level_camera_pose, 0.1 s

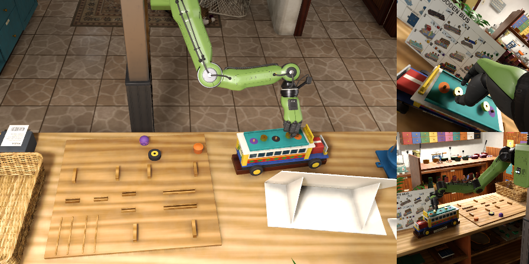R 390 990 987, 0 100 -1, 11 -1 -99, 17, tips 16 25 125, 15 69 126, 6 43 74, -10 40 66. Base. Camera 1172, 3 72 70, 100 -4 0
R598748497500600499511499401017t500500500i500500500m500500500r500500500 B500500500

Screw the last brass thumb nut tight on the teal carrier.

R597747497500600499511499401017i499500500
